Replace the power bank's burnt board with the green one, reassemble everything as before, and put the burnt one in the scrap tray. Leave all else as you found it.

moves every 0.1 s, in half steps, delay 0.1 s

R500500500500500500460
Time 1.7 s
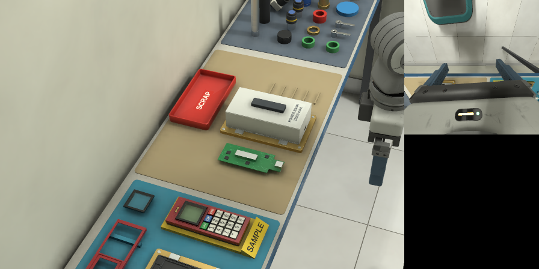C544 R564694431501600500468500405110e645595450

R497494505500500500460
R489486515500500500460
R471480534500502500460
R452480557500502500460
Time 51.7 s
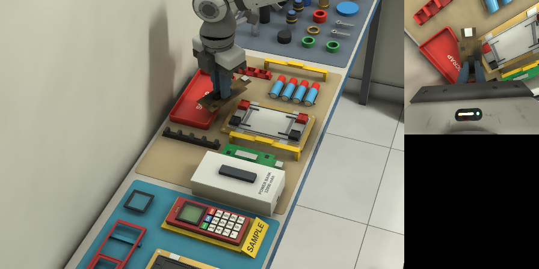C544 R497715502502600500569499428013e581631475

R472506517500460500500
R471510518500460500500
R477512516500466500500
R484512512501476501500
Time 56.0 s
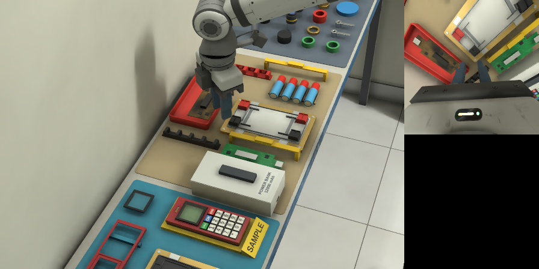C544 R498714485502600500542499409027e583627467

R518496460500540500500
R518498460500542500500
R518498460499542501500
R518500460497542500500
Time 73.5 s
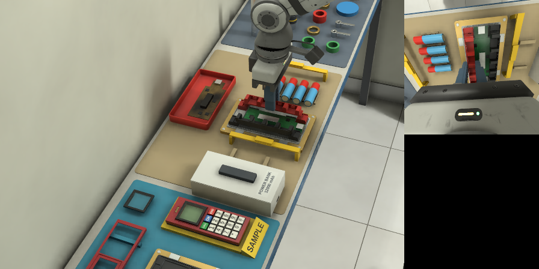C544 R524717492501600499459499409016e600612469

R500514500
hold
hold
R500502500
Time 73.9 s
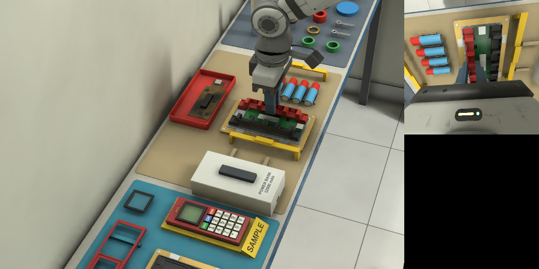C544 R524719492501600499459499409016e599613469

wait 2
R500502500500498500513
hold
R500500500500500500500
hold
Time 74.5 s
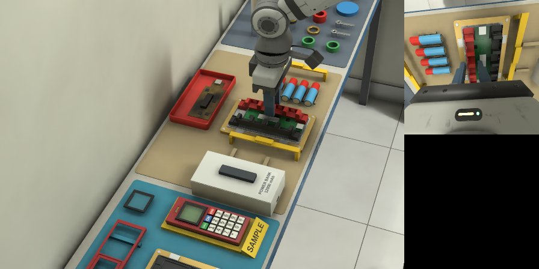C544 R524720492501600499460499408029e599613469

hold
R500500500
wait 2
R500488500500500500540
R501476501500500500540
R504468513500500500540
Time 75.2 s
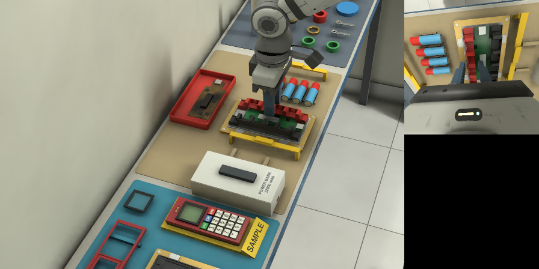C544 R524719492501600499460499408029e600613469

R508472530500500500538
R512486559
R517500579
R518518586
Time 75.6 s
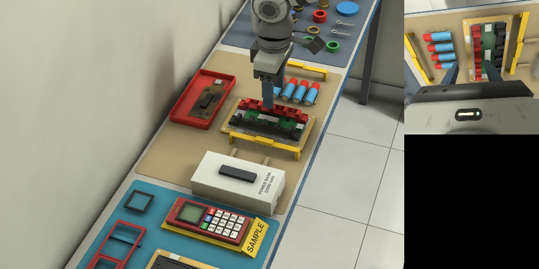C544 R525714498501600499460499408064e602612471

R517526579
R514528555
R507522532
R504514510
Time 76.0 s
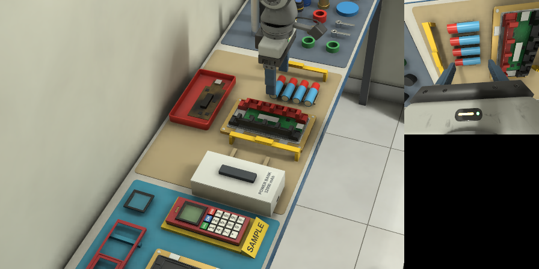C544 R528718513501600498460499408075e601615478

hold
hold
R500498500
hold
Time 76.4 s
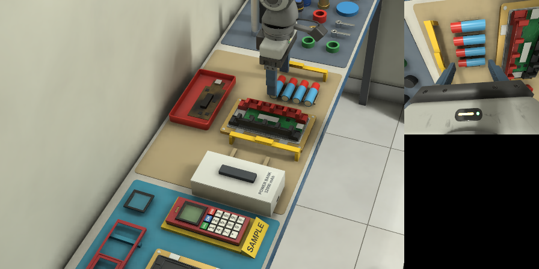C544 R529720515501600499460499408075e600615479

R500504500
R500512500500498500500
R500516500
hold
hold
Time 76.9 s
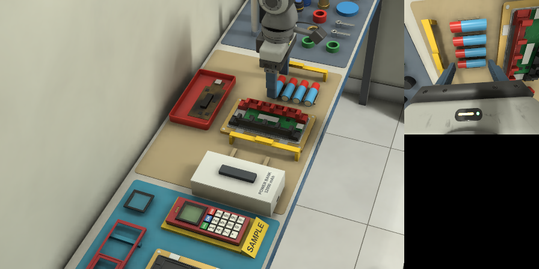C544 R529722515501600499461499408075e600616480

hold
R500500500500500500460
R500500500500500500460
R500500500500500500460
R500500500500500500460
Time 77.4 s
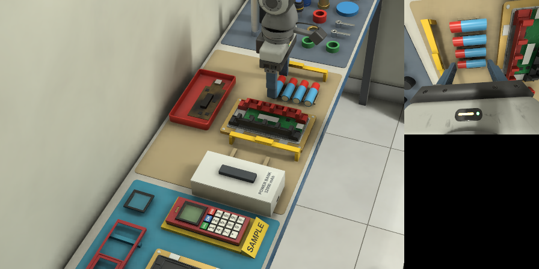C544 R529722515501600499461499408067e599616480

R500500500500500500490
R500500500500500500490
R499492499500500500490
R499480499
R491466487
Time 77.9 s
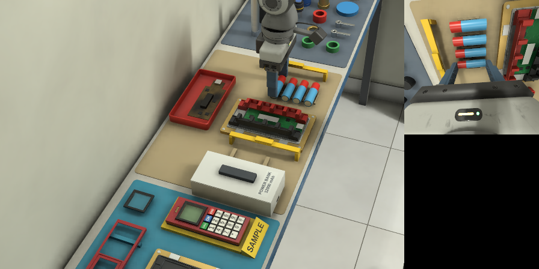C544 R529722515501600498461499408064e599616480

R478456469
R460456444
R449460425
R442470418
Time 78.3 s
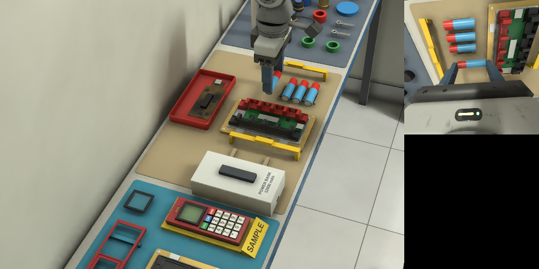C544 R524715509501600499461499408064e600614476

R442482418
R453496432
R468508456
R486512478
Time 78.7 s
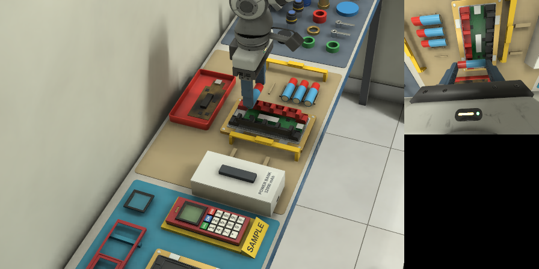C544 R513711494502600499461500408064e595616470

hold
hold
R500498500
hold
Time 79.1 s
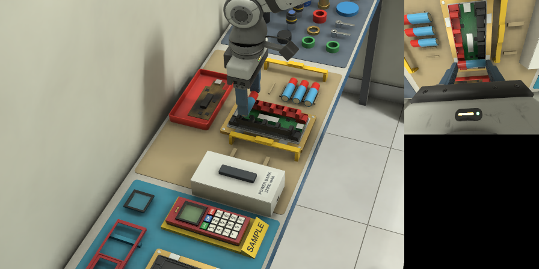C544 R512712491501600499461499408064e594617469

R500500500
R500504500500502500500
R499510501
R499516501
R500520500
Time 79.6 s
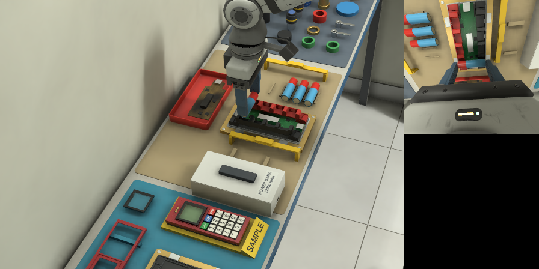C544 R511713491501600499460499408064e593618469

R501518499
R501516499
hold
hold
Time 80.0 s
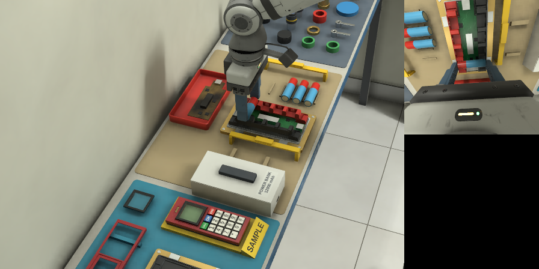C544 R511717491501600499460499408064e592619469

R500504500500500500511
hold
hold
hold
